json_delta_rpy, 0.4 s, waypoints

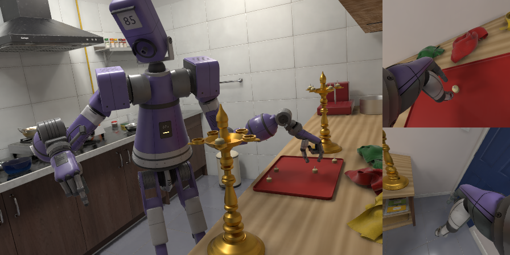R 381 -331 193, 0 26 -97, 100 0 0, 52, tips 15 1 125, 15 93 126, 6 43 74, -10 40 66. L 234 583 61, 7 -3 -100, -47 -88 -1, 17, tips 15 -24 124, 15 -70 125, 6 -43 75, -10 -40 67. Base. Camera 1231 -257 505, -94 29 -19, 32 94 -12

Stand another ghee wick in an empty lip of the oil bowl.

{"right": {"thumb": {"thumb_x": 0.0, "thumb_y": -0.3, "thumb_z": 0.0}, "index": {"index_x": 0.1, "index_y": -0.2, "index_z": 0.0}, "middle": {"middle_x": 0.0, "middle_y": 0.7, "middle_z": -0.5}, "ring": {"ring_x": 0.0, "ring_y": 0.0, "ring_z": -0.2}}, "left": {"position": {"x": 9.9, "y": -0.2, "z": -38.9}, "rotation": {"roll": 0.1, "pitch": 0.0, "yaw": 0.0}, "grip": 0.12, "thumb": {"thumb_x": 0.0, "thumb_y": -5.0, "thumb_z": 0.0}, "index": {"index_x": 0.0, "index_y": 3.0, "index_z": 0.0}, "middle": {"middle_x": -0.2, "middle_y": -0.3, "middle_z": -0.6}, "ring": {"ring_x": 0.0, "ring_y": 0.8, "ring_z": -0.5}}, "base": {"forward": -0.1, "left": 0.1, "turn_left": 0.0}}
